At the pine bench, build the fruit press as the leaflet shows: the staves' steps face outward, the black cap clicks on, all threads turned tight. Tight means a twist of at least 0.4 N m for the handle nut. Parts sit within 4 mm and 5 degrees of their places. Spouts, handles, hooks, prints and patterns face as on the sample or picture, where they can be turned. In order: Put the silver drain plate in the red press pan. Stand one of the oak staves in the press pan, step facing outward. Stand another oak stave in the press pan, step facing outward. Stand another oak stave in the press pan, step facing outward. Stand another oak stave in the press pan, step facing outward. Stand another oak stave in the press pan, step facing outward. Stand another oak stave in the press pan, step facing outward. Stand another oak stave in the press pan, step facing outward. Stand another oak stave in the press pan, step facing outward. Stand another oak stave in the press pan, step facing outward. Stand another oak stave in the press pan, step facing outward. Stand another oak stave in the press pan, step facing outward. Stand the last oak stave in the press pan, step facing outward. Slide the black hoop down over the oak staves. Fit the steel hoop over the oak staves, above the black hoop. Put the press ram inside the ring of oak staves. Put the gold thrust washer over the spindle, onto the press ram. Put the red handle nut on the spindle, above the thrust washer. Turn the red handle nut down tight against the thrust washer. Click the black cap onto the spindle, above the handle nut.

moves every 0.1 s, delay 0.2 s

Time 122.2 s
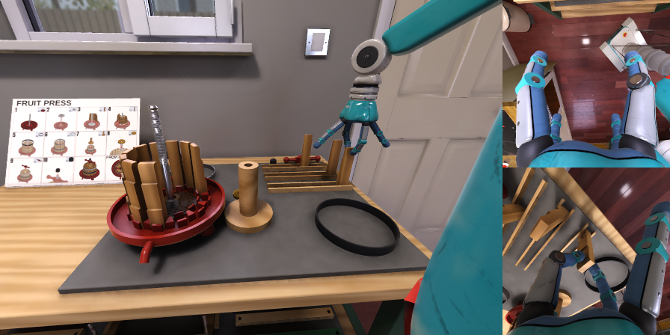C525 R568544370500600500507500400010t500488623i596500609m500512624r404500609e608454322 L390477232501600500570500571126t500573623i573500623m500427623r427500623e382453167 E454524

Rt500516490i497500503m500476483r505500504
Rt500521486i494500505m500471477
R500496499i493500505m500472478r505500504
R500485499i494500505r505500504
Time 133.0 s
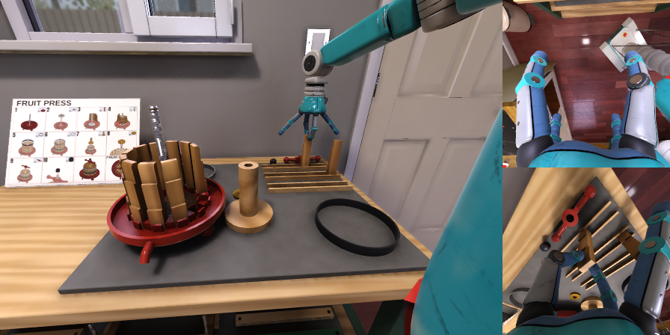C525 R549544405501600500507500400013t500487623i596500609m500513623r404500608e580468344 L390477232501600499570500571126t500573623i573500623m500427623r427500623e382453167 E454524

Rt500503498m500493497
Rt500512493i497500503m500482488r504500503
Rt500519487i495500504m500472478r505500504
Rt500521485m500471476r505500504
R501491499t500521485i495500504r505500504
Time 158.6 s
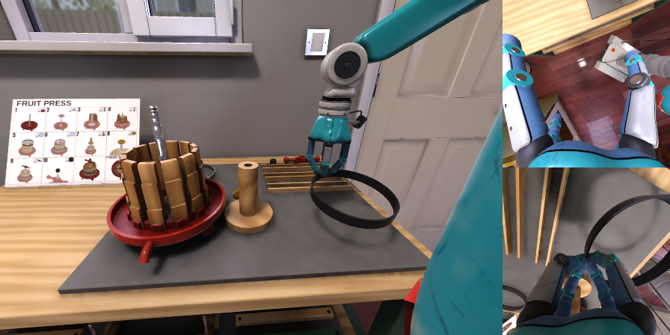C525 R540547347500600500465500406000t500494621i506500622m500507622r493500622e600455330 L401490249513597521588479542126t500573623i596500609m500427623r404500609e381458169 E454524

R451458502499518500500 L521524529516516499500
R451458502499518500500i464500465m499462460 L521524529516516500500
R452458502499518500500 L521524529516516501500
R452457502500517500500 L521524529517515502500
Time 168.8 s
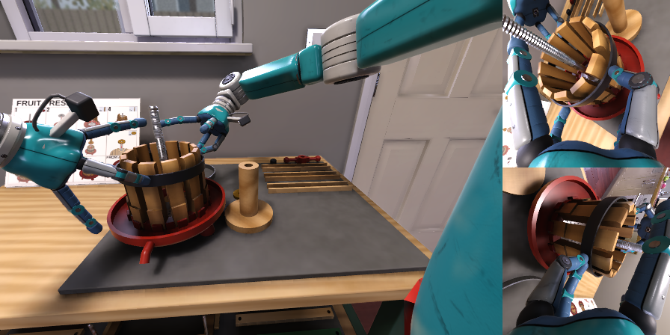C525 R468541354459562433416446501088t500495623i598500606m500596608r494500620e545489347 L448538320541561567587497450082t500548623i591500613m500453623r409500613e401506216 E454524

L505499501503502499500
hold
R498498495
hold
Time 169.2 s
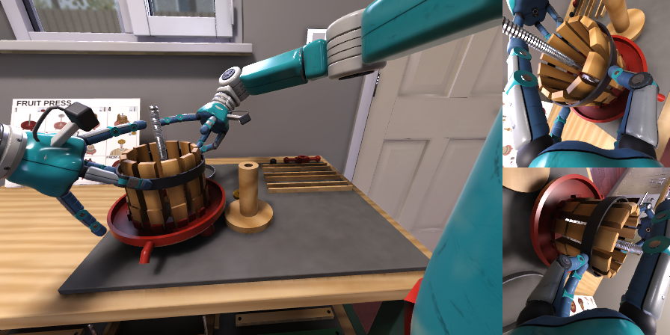C525 R468540354459565436416446498088t500495623i598500606m500596608r494500620e547488347 L448539320541557571587499450082t500548623i591500613m500453623r409500613e401509214 E454524

R497499495 L505498501
R497503495 L505502501502501500500
R498507495500500500500 L505507501
R498511495 L506511501
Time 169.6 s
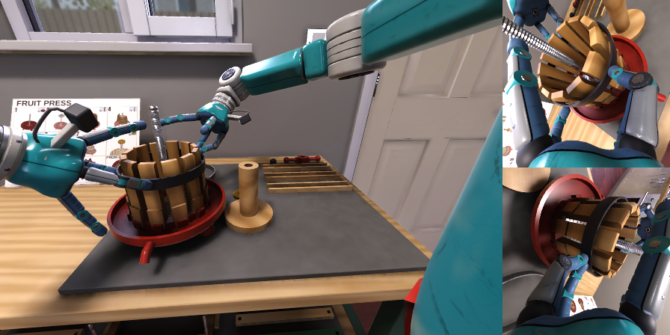C525 R468540355459565436416446498088t500495623i598500606m500596608r494500620e547488347 L448540320541557571587499450082t500548623i591500613m500453623r409500613e402509214 E454524

R497513495 L505512501
R497514495 L505512500
R497513495 L505511500
R498509495 L505509501
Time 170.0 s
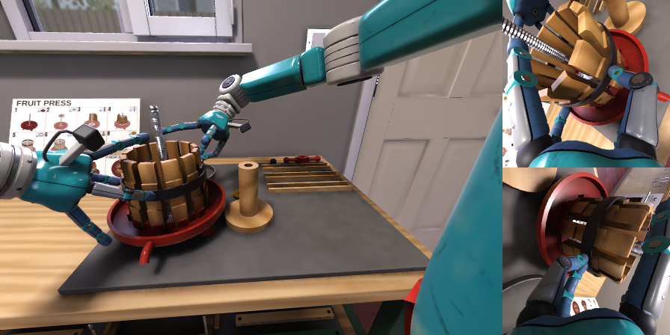C525 R468546355460566436416446498088t500495623i598500606m500596608r494500620e546490347 L448546320541557571587500450082t500548623i591500613m500453623r409500613e403512214 E454524

R498506495 L505505501
R497503495 L505501500
hold
hold
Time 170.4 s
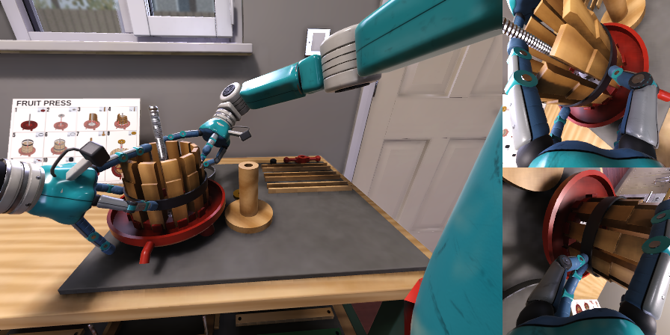C525 R468550355460566436416446498088t500495623i598500606m500596608r494500620e545493346 L449550320541557571587500450082t500548623i591500613m500453623r409500613e404514214 E454524

hold
R500499499 L503498498t500499500m500507500
R502498503 L500498493t500507501i502500498m500497502r498500498
R505495507 L495498487t500515501i504500496m500484501r496500496
R507489509 L490497481t500516500i505500496m500478500r495500496
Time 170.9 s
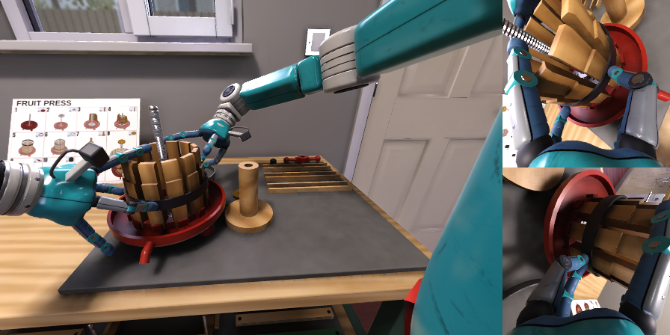C525 R468550355460565436416446498087t500495623i598500606m500596608r494500620e545494346 L449550320542556572586500450080t500548623i591500613m500455623r409500613e404514213 E454524

R506479508 L485491473t500513499
R505468505e506481505 L482484467
R503455502 L480475465
R502450500 L482470467
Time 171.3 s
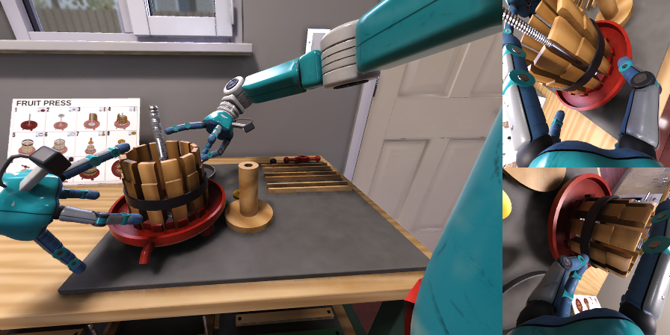C525 R471544359459565436416446498087t500496623i598500606m500596608r494500620e545492346 L443548310542556571586500449116t500565623i596500608m500435624r404500608e398514205 E454524

R501467499 L490479480
L497492493
hold
hold
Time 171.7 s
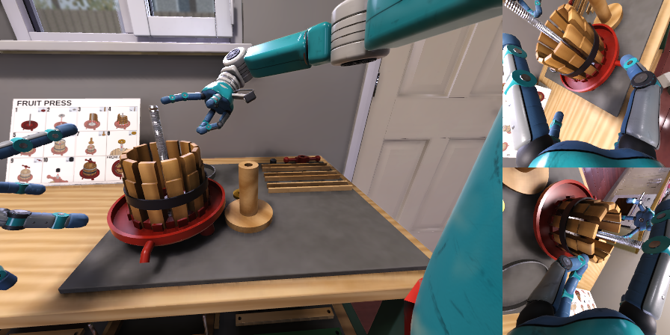C525 R471528359460566436416446498087t500496623i598500606m500596608r494500620e548482348 L437538299542556571586500449120t500567623i596500608m500434623r404500608e390509194 E454524

hold
R501498499
R501498499
hold
hold
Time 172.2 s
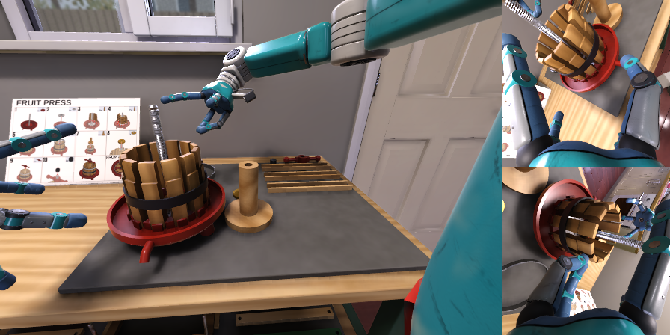C525 R471528359460565436416446498087t500496623i598500606m500596608r494500620e548482348 L437538299542556571586500449120t500567623i596500608m500434623r404500608e390509193 E454524

hold
R501498502498506497500t500489500i466500517m500468516r481500503
R500498506497513494500t500479500i463500517m500464515
R500504510496521489500i467500513m500467513r482500503
R499511512495527485500i480500504m500480504e509494501
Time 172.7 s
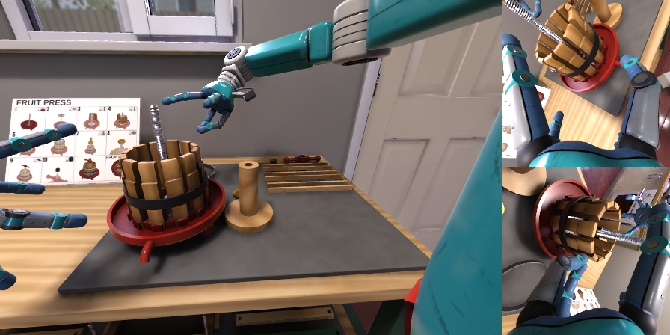C525 R471528360458565437414449504079t500492623i586500615m500585615r489500621e549482348 L437538299542556571586500449120t500567623i596500608m500434623r404500608e390509193 E454524

R498515513496529483500i486500501m500485501e506492501
R498515514498529482500i487500500m500487500
R498515514500529481500i488500500m500488500
R498515514501528480500i488500500m500488500 L501499499
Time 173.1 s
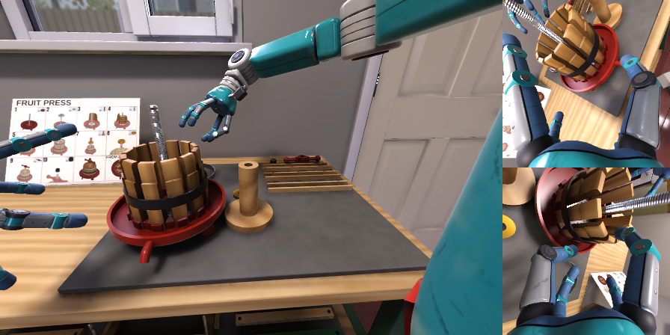C525 R470534366451573452414470541067t500475623i557500623m500556623r475500623e552480348 L437538299542556571586500449120t500567623i596500608m500434623r404500608e390509193 E454524

R498515512502528479500i488500500m500488500
R497514511504527479500i488500500m500488500
R497513510505526478500i488500500m500488500e473484498
R497513509506525476500i488500500m500488500e465486495
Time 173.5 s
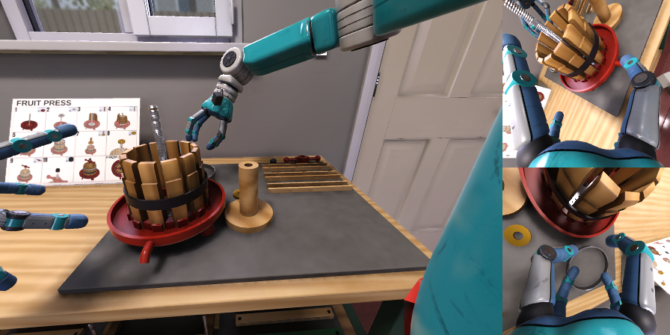C525 R469541373460588474434492574054t500475623i543500623m500542623r475500623e550476348 L437539299542556571586500449120t500567623i596500608m500434623r404500608e390509193 E454524

R497512509508523475500i488500500m500488500
R497513508509521477500t500503499i496500499m500496499r505500498
R497518509507514485500t500512496i487500495m500487495r517500493
R498525510503506493500t500499500i497500500m500498500r501500500
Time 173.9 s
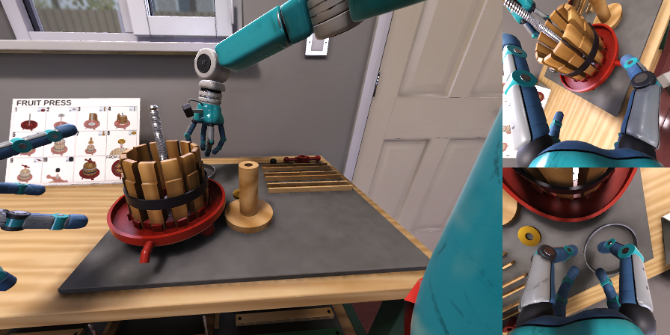C525 R468548378488599494463501593041t500475623i530500623m500529623r475500623e536470346 L437538299542556571586500449120t500567623i596500608m500434623r404500608e390509193 E454524

R501531507501503496500t500505498i488500497m500488497r508500497
R500530501501502498500t500494502i501500502m500502502r491500503
R500518499501501499500
R500505499i504500502
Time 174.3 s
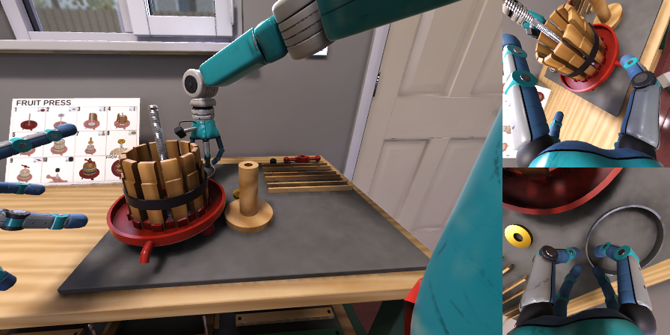C525 R468560381500600499473501596028t500480621i522500621m500521621r483500621e524478342 L437538299542556571586500449120t500567623i596500608m500434623r404500608e390509193 E454524

Rt500498501
R501499499m500501501
hold
hold
R501507500
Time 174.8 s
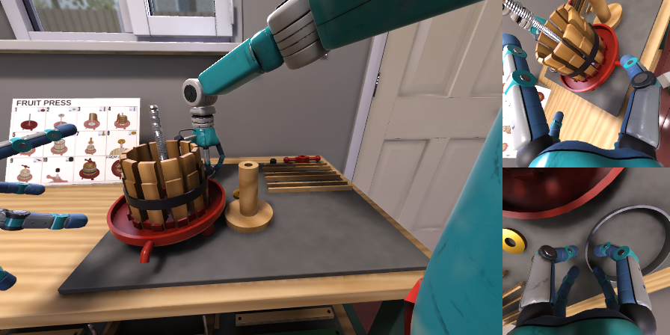C525 R468563381500600500473500596036t500476623i524500623m500525623r476500623e522482341 L437538299542556571586500449120t500567623i596500608m500434623r404500608e390509193 E454524

R501516501
R500518501
R500513500
R500506499
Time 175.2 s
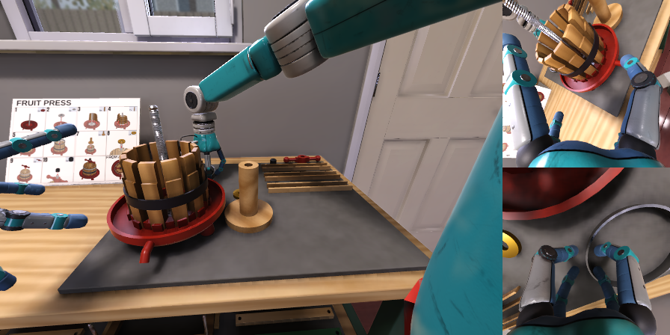C525 R468568382500600500473500596036t500475623i524500623m500525623r476500623e521485340 L437538299542556571586500449120t500567623i596500608m500434623r404500608e390509193 E454524

R501501500
hold
hold
Rt500504500i497500500m500495500r503500500
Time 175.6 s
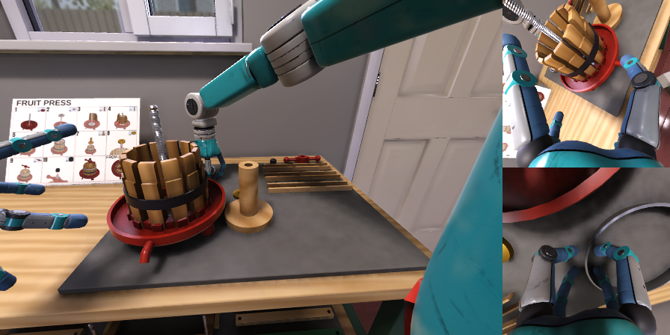C525 R468571382500600500473500596036t500476623i524500623m500525623r476500623e519489339 L437538299542556571586500449120t500567623i596500608m500434623r404500608e390509193 E454524

Rt500505500i496500500r504500500
Ri496500500m500494499
Rt500505500i496500500m500494499r504500500
Rt500505500i496500500m500495500r504500500
Ri496500500m500496500
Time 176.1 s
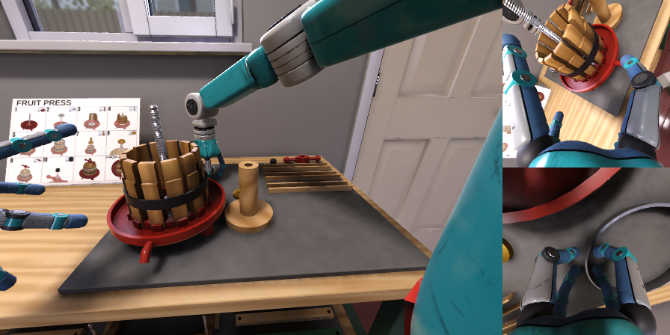C525 R468571382500600500473500596028t500480623i521500623m500521623r478500623e519489339 L437538299542556571586500449120t500567623i596500608m500434623r404500608e390509193 E454524

Rt500505500i496500500m500496500r504500500
Rt500505500i495500500m500495500r504500500
Rt500505500i495500500m500495500r504500500
Rt500505500i495500500m500495500r504500500
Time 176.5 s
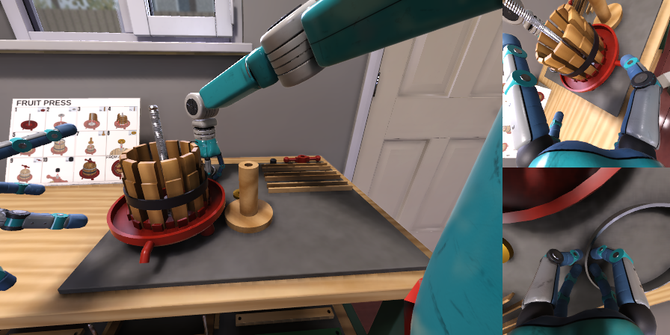C525 R468571382500600500473500596017t500485623i517500623m500516623r482500623e519489339 L437538299542556571586500449120t500567623i596500608m500434623r404500608e390509193 E454524

Rt500505500i495500500m500495500r504500500
Rt500505500i495500500m500495500r504500500
Rt500500499i495500500m500495500r504500500
Rt500499499m500500499r505500500
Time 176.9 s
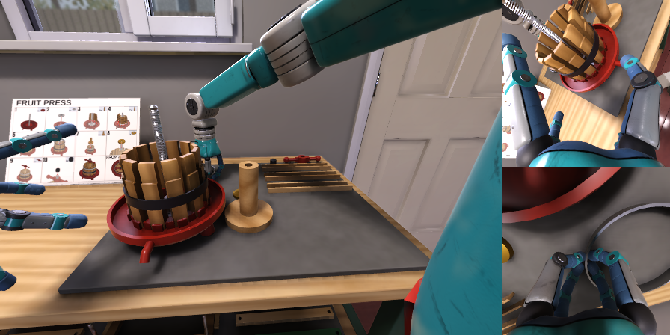C525 R468571382500600500473500596007t500490623i512500623m500511623r486500623e519489339 L437538299542556571586500449120t500567623i596500608m500434623r404500608e390509193 E454524

Ri500500499r505500500
Rm500501499r503500500
Rt500512493i482500489m500481489r516500490
Rt500523485i468500475m500467475r529500475
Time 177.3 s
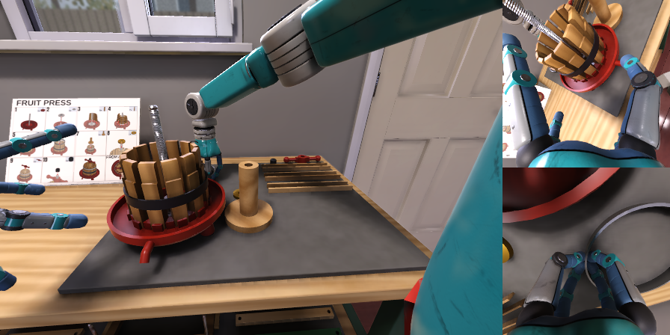C525 R468571382500600500473500596006t500490623i509500624m500510623r490500624e519489339 L437538299542556571586500449120t500567623i596500608m500434623r404500608e390509193 E454524

R500496499i468500475m500467474r529500474 L501497499
R500485499i471500477m500470476r528500476 L500489499501500499500
R501472499500499500500e508476506 L499480499502500499500
R501461499500495500500t500520486e509469507 L499477498502500499500
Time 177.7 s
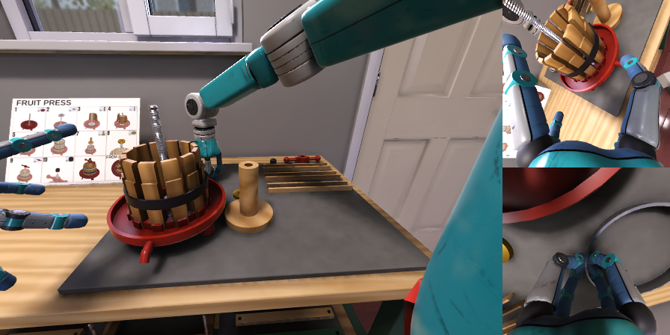C525 R468571382500600500473500596001t500493622i507500622m500507622r493500622e520489339 L437538299542556571586500449120t500567623i596500608m500434623r404500608e390509193 E454524

R500452499500491500500t500521485i470500475m500468473r530500474 L500478498502500499500
R501444499500487501500t500523481i467500470m500465467r533500469 L500486499
R501437499500484501500t500526478i465500465m500463462r535500464 L501494500501500500500
R501434499500483500500t500527477i464500463m500462460r536500462e509464500
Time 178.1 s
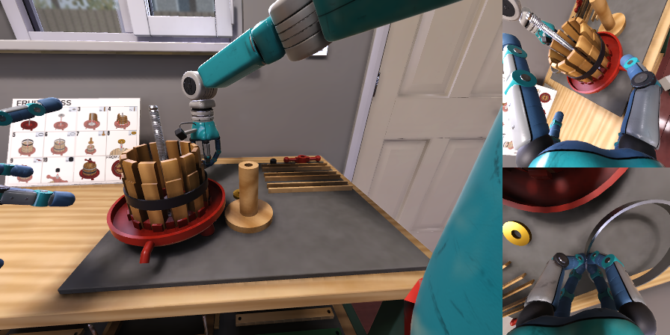C525 R468556382501600500466500594001t500493622i506500622m500507622r492500622e523477342 L436530299543553573586500449120t500567623i596500608m500434623r404500608e388506193 E454524

R500435498500483500500e506466497
R500436497500483501500e507469496
R501438494500482501500e506472496
R501448488500480500500e507477496
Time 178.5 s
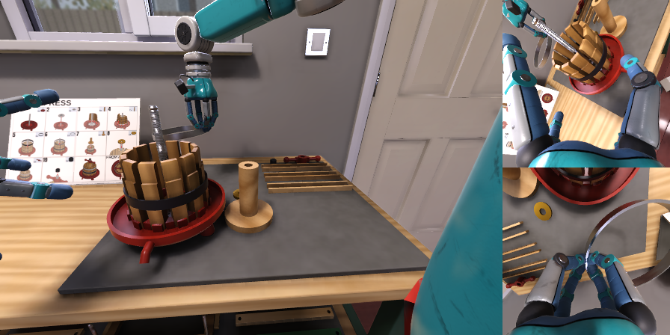C525 R468529382501600500444500583000t500493621i506500622m500507622r493500622e528462343 L437529299543553573586500449120t500567623i596500608m500434623r404500608e388505193 E454524

R501460481500478500500e510479497
R501473476500473501500e513483499
R501481473500469501500e514486499
R501487469500467500500
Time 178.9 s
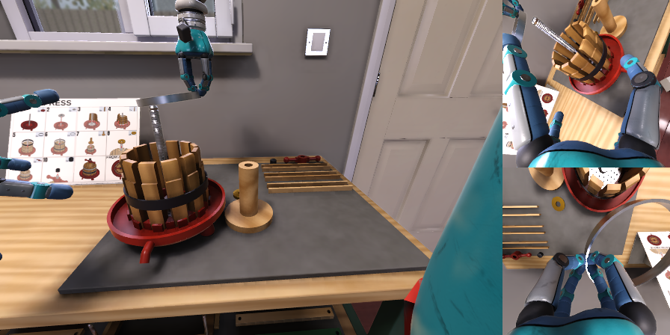C525 R468507377501600500422501563000t500493621i506500622m500507622r493500622e531451341 L437529299543553573586500449120t500567623i596500608m500434623r404500608e388505193 E454524

R500491466500466501500t499526478m499462459
R500497468500467501500
R501502472500469500500t499526478m499462459
R500510475500476500500t499526478m499462459
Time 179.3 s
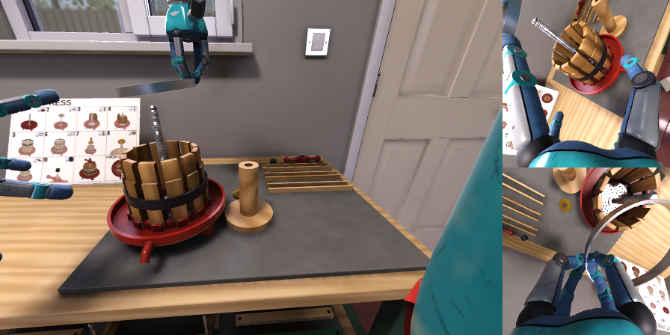C525 R468502364500600500402500518000t500493621i506500622m500507622r493500622e537446341 L437529299543553573586500449120t500567623i596500608m500434623r404500608e388505193 E454524

R500519479500484501500t499526478m499462459e503503502
R501532487499491500500t499526478m499462459
R501541495499495500500t499526478m498462459
R501540499t499526478m498462459
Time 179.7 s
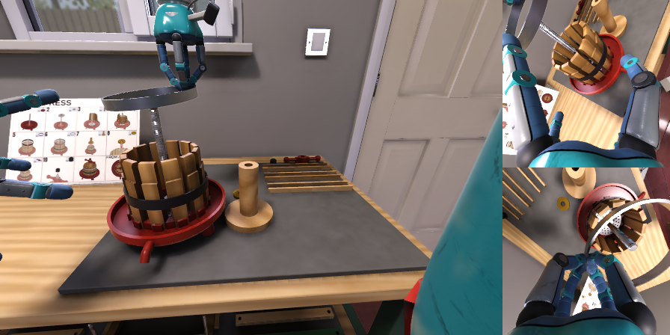C525 R468507353500600501402500481000t500493621i506500622m500507622r493500622e539447342 L437529299543553573586500449120t500567623i596500608m500434623r404500608e388505193 E454524

R501530500500499501500t499526478m498462459r536500463
R500515499t499526478m498462459
Rt499526478m498462459
Rt499526478m498462458
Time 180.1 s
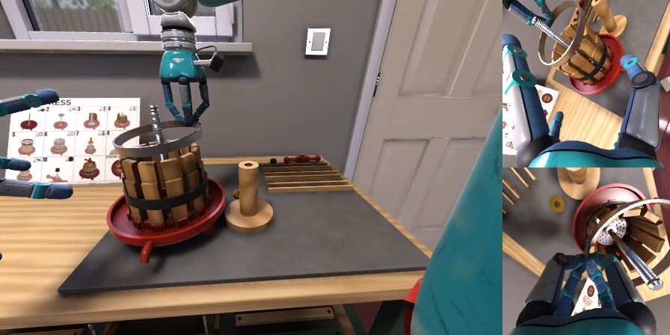C525 R468524352500600500403500475000t500493621i506500622m500507622r493500622e539454344 L437529299543553573586500449120t500567623i596500608m500434623r404500608e388505193 E454524

Rt499526478m498462458
R501498499499500500500t499526478m498462458 L502498501t500495500m500504500
R500500499497500502500t499526478m498462458 L507498510t500487500m500512500
R499502499496500503500t499526478m498461458 L513498521
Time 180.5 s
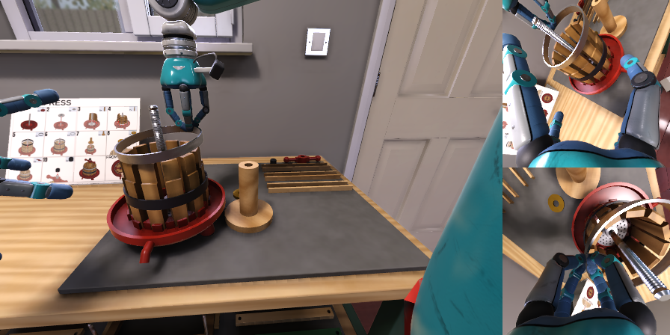C525 R468525352500600500403500475000t500493621i506500622m500506622r493500622e538455344 L437529299543553573586500449120t500567623i596500608m500434623r404500608e388505193 E454524

R499504500496500504500t499526478m498461458 L518498528t500491500m500511500
R498504499496500504500t499526478m498461458 L519498530t500495500m500511500
R498503498495500504500t499526478m498461458 L518498529t500496500m500511500
R499502499495500504500t499526478m498461458 L517498526t500495500m500511500
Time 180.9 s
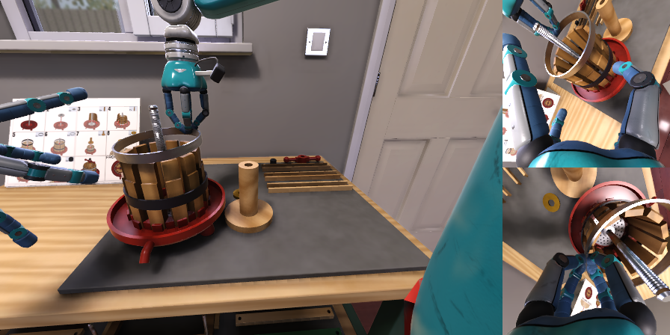C525 R467527351496600496403495475000t500493621i506500622m500506622r493500622e539456345 L441528307543553573586500449097t500555623i596500608m500445623r404500608e392505201 E454524

R500501500t499526479m498461458 L513498518t500494500m500505500
Rt499526478i465500464m498461458 L508498511t500492500m500505500
Rt499526478m498461458 L504498507t500492500m500501500
Rt499526478m498461458 L506498505t500501500m500507499
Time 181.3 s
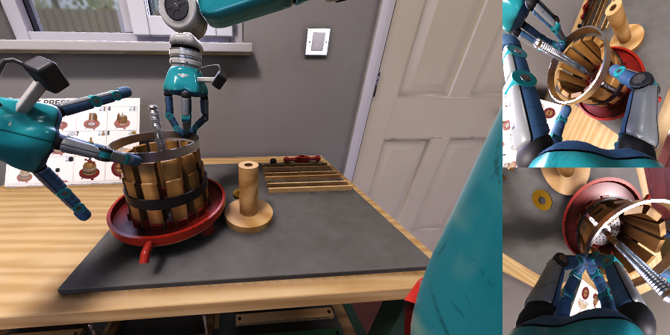C525 R466529351492599490404490476000t500493621i506500622m500506622r493500622e540459345 L448528318543553573586500449080t500549623i596500608m500456623r404500608e398505212 E454524

R499497497t499526478m498461458r535500464 L506498503t500501500i498500501m500511499r502500501
Rt499526478m497462457 Lt500501500i498500502m500512499r502500502
Rt498526478m497462457 Li498500502r502500502
Rt498526478i465500465m497461458r536500464 Lt500498500i497500503r503500503
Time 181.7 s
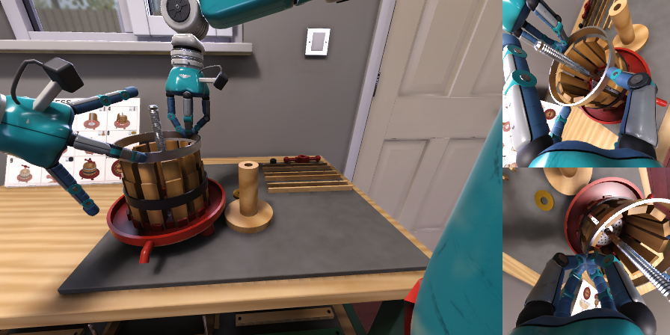C525 R467529352492599491403490476000t500493621i506500622m500506622r493500622e541459345 L449528321542553573587500450078t500547623i596500609m500455623r404500609e399504215 E454524

Rt500510496i477500481m497471475r523500483 Li498500502r502500502
Rt500513494i508500500m499502498r514500491
Rm500508500
Ri519500507m500519507
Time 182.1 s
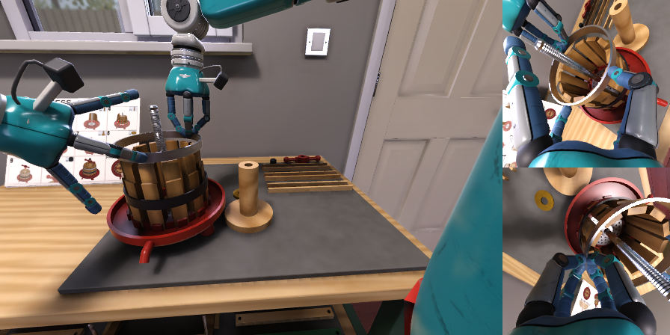C525 R467529352492599491403490476000t500493622i506500622m500506622r492500622e541459345 L449528321542553573587500450078t500548623i593500611m500457623r407500611e399504215 E454524

Ri519500506m500519506r513500492
Rt500512494i519500505m500519505r513500492
Ri520500503m500520503
Ri520500502m500520502
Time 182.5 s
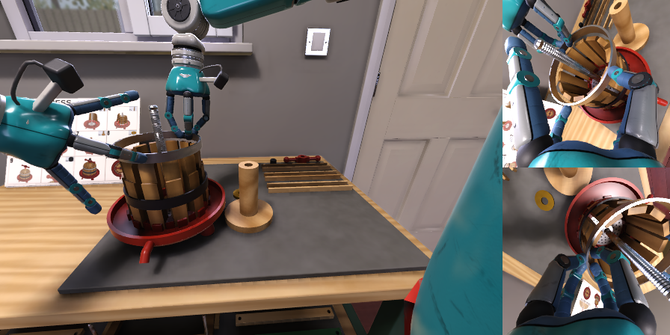C525 R467528352492599491403490476014t500493623i521500627m500521627r494500622e541459346 L448529321542553573587500450078t500548623i593500612m500457622r407500612e399504214 E454524

Ri520500501m500520501
Ri520500499m500520499r512500492
Rt500512494i520500497m500520497
Ri520500496m500520495
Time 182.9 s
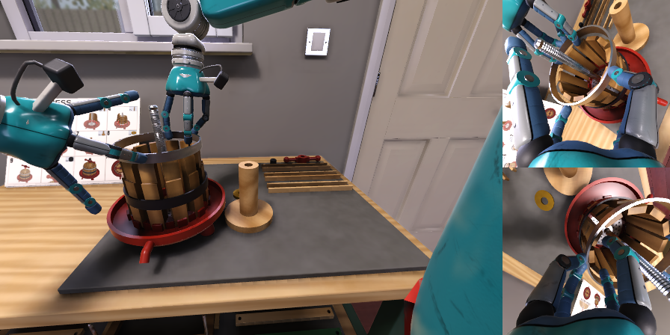C525 R467528352492599491403490476036t500494623i543500630m500543630r494500622e541459346 L448529321542553573587500450078t500548623i593500612m500457622r407500612e399504214 E454524

Ri520500494m500518494
R497498495499500501500i519500493m500517494
R497498496495500503500i518500492m500517493 L505497502501502499500
R497497497490499505500t500512494i517500491m500515492 L505498503501502498500
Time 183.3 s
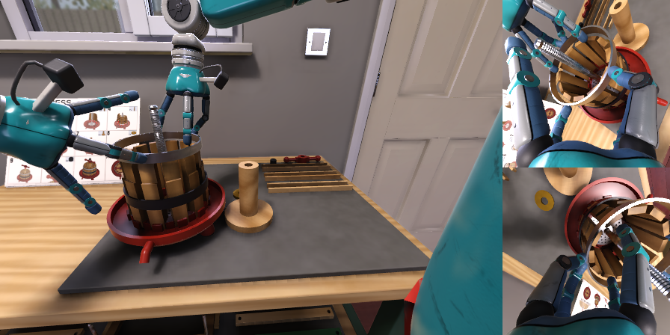C525 R467528352492599491403490476058t500494624i566500626m500565626r494500621e541459346 L448529321542553573587500450078t500548623i593500612m500457622r407500612e399504214 E454524

R498497497488499507500i515500491e505506502
R498499496488499508500i512500492m500507495 L506498501
R497498496488499508500i510500492m500510493 L506498501
R498498496488500507500t500512494i507500494m500511492
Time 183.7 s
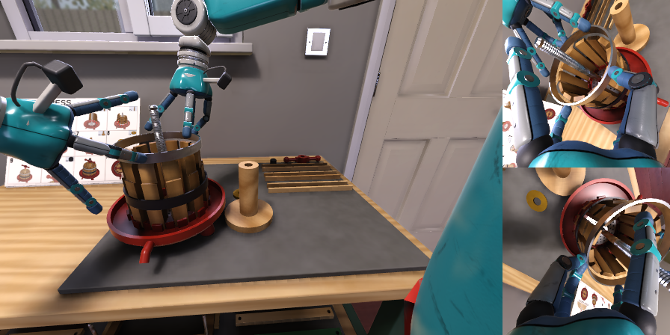C525 R467528353487597479404482478075t500494624i586500617m500583619r494500621e543461346 L448529321543553573587499450078t500548623i593500612m500457622r407500612e400505214 E454524

R498499495492500505500i506500494m500510491 L506498501
R497498494t500512494i506500494
Ri506500494m500505495
R496497494499499501500i506500494m500506494r512500492
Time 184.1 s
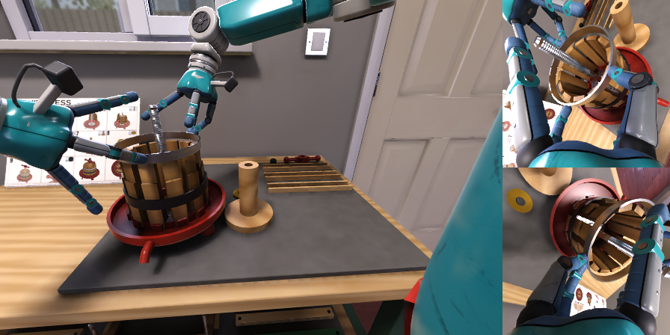C525 R467529353478592466406471482086t500494624i594500611m500594611r494500621e546465347 L448529321543553573587499450078t500548623i593500612m500457622r407500612e400505214 E454524

hold
R497498494
R497499494 L506498501
R497500494 L507499501
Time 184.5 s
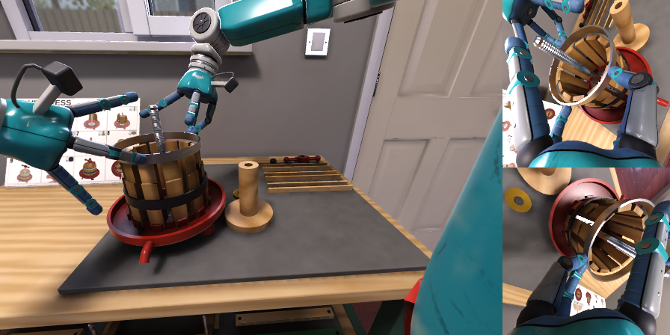C525 R467529353478591466406471482089t500494625i597500608m500597608r494500621e546465347 L448529321543553573587499450078t500548623i593500612m500457622r407500612e400505214 E454524

R497501494 L507501501
R497503494 L506502501
R497505494 L506504501
R497507494 L506506501
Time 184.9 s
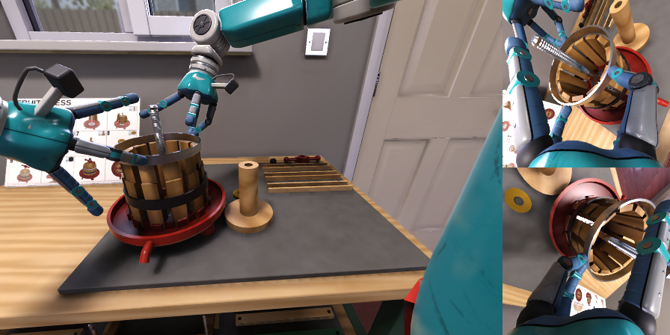C525 R467529353478591466406470482090t500494625i598500607m500598607r494500621e546466347 L448530321543553573587499450078t500548623i593500612m500457622r407500612e400505214 E454524

R497511494 L506510501
R497514494 L506513501
R497512494 L506511501
R497507494 L506507501
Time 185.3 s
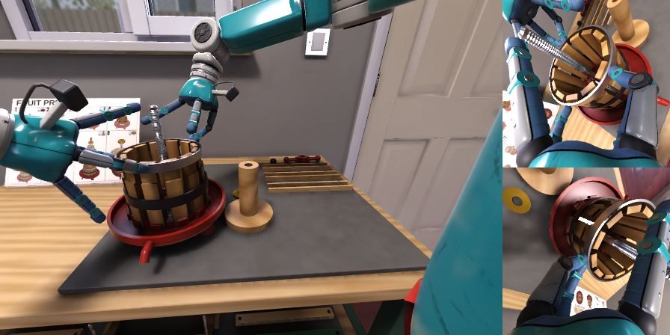C525 R467534353478591465406470481090t500494625i598500607m500598607r494500621e546468348 L448534321543553573587499450078t500548623i593500612m500457622r407500612e400507214 E454524

R497503494i502500498
hold
Rt500512494
Ri500500499
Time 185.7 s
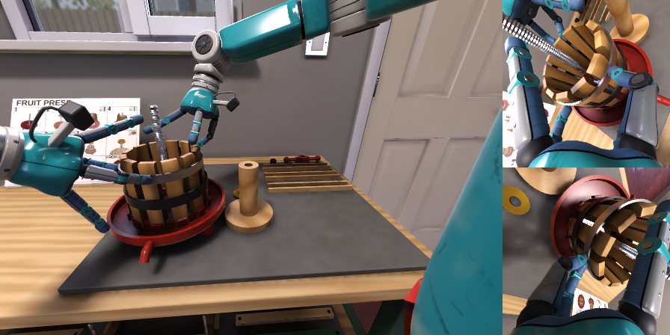C525 R467538353478591466406470481090t500494624i599500606m500598607r494500621e545470348 L448538321543553573587499450078t500548623i593500612m500457622r407500612e401510214 E454524

R497499495 L505499500m500509500
R499499499 L501499493t500503501i501500499m500501501r499500499
R501499503t500512494i502500497 L495498484t500512501i502500498m500487502r498500498
R505495507i504500496 L489494476503502498500t500518500i503500497m500476500r497500497
R507489509 L484489471507503497500t500516499m500477499
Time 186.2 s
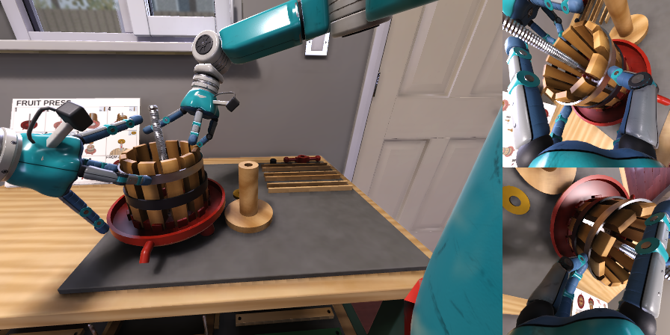C525 R467538353478591465406470481090t500495624i597500608m500598607r494500621e545471348 L448538320543552573586499450076t500548623i593500611m500458623r407500611e401510213 E454524

R506479508 L482485467511504496500
R505469505i502500498e504484499 L480481465514505494500m500494499
R503464502e501481499 L480480464516505493500
R501467499 L480480465516505494500
